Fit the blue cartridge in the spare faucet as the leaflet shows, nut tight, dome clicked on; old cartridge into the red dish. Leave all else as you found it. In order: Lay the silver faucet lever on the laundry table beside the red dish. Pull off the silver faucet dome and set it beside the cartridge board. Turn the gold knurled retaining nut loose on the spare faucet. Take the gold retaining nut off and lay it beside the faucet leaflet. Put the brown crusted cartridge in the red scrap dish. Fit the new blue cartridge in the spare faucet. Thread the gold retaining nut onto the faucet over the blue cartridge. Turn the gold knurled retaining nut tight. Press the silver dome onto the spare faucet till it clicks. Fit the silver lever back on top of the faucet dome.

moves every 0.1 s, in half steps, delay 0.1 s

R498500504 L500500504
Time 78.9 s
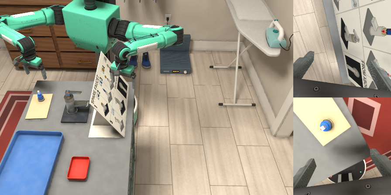C545 R340764555500600500407500537110e270722623 L470747521500600500407500536110e534706583

R498496504 L498494504
R498482504e531472469 L496480503e514502507
R496466503e531454469 L495462502e514482507
R496452503e531444469 L496450503e514472507
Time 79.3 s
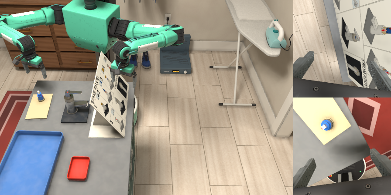C545 R341760555500600500407500537110e270718623 L470743521500600500407500536110e534702583

R498452504e531446469 L498450504e513474509
R499458502e531448469 L496456503e513478509
R497470501e531456469 L496468503e516484508
Re529470468 Le516498508
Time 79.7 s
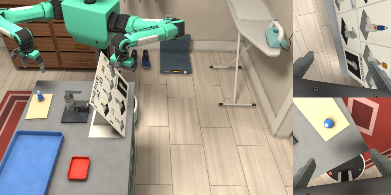C545 R340751555500600500407500537110e269709623 L470733521500600500407500536110e534693583

hold
L497500501
hold
hold
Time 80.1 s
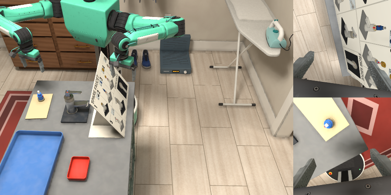C545 R340751555500600500407500537110e269708623 L470733521500600500407500536110e534692583

R498500504
R496500504
R493500505 B500500501
R492502507 B501501503
R491502509500502500500 B501502504
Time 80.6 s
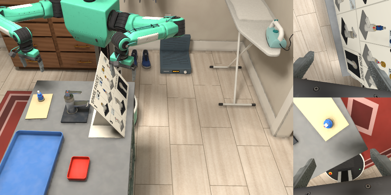C545 R340751555500600500407500537110e269708624 L471733521500600500407500536110e534692583

R488502512 L498500504 B501502505
R484500514500502500500 B501503506
R480500517498504499500 B501503508
R477500515 B501504509
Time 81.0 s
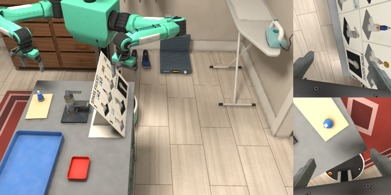C545 R340751556500600500407500537110e268709623 L473733521500600500406500535110e537692585

R476502517500504500500 B501504510
R475502519 B502505510
R472502520500504500500 B502504511
R469502522500506500500 B502505512
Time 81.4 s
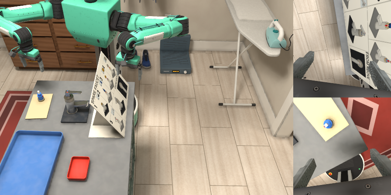C545 R340751556500600500407500537110e267709622 L479733522500600500405500532110e541692587

R465502525500506500500 B502505513
R465500525500506500500 B502505514
R464502527500506500500 B503505515
R462502528501506498500 B503506516
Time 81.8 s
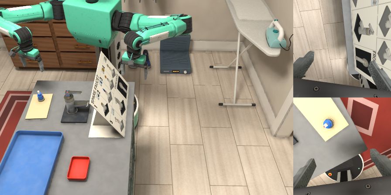C545 R340751556500600499407500537110e266710621 L488733523500600500404500528110e546692591

R459502529501506498500 B503507517
R456502530500506500500 B503507517
R455502533500508500500 B503507518
R453502532500508500500 B503507519
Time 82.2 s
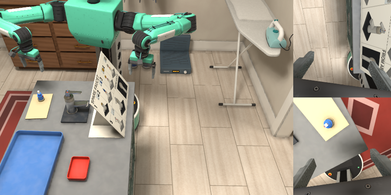C545 R340751556500600499407501537110e265712621 L497733525500600500403500524110e553692596

R452502534500508500500e499486506 B504508520
R451502536500508500500 B504508521
R448502537500508500500 B504508521
R447502539500508500500 B504508522
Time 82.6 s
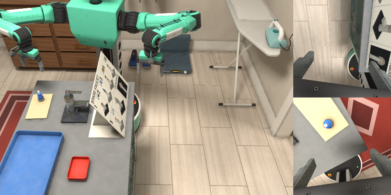C545 R340751556500600499407501537110e265712620 L509733528500600500402500518110e560692602

R445502540500510500500 B504509522
R445502540502510501500 B504509523
R445502540502510501500 B504509523
R444502541501510498500 B504509524
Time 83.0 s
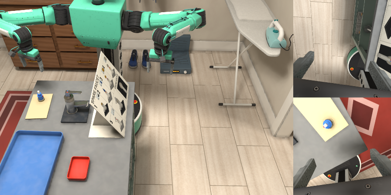C545 R339750556500600500407500537110e266714620 L522733532500600500401500511110e568692610

R441502542501510498500 B504509524
R439502541500510500500 B505509525
R441504542500510500500e491490527 B505510525
R439504541500510500500 B504510525
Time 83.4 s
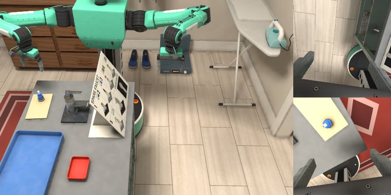C545 R339750556500600499407501537110e267716621 L535733538500600500400500504110e576692618

R440502544500510500500 B504510525
R439502546500510500500 B505510526
R438502545502510501500 B505510526
R438504540502510501500 B504510526
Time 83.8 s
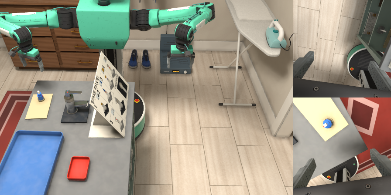C545 R339750556500600499407501537110e270719622 L549733544500600500400500496110e584692628

R437504542501510498500 B504510526
R438502545501510498500 B505510526
R439502546500510500500 B505510526
R439504541500510500500 B505510526
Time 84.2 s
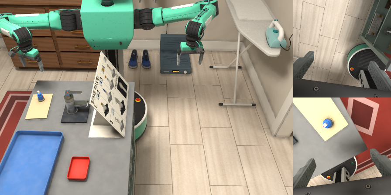C545 R339750556501600500407501537110e274722625 L562733552500600500401500489110e591692638

R439504541500510500500 B504510526
R439504541500510500500 B504510526
R440504544500510500500 B504510525
R441502542502510501500e500514531 B505509525
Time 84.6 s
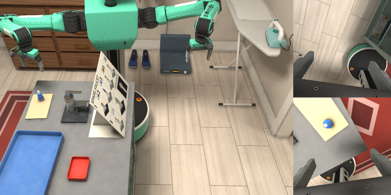C545 R339750556500600499407501537110e280725628 L575733561500600500402500481110e597692649

R442504540503510499500 B505509525
R441504538501510498500 B504509524
R443504539500510500500 B504509523
R445502540500510500500 B504509524
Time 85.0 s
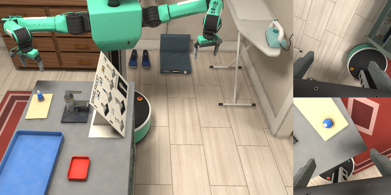C545 R339751556501600500407501537110e286729630 L586733570500600500403500474110e601692659

R446502538500510500500 B504509524
R447504534500510500500 B504509522
R447504534500508500500e504516529 B504508521
R449504535500508500500 B504508521
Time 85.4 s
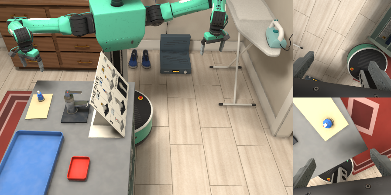C545 R339750556500600499407500538110e293733632 L596733579500600500405500468110e605692669

R450504533500508500500 B504508521
R453502532500508500500 B504508520
R456502530501508498500 B503507519
R459500533500508500500 B503506517
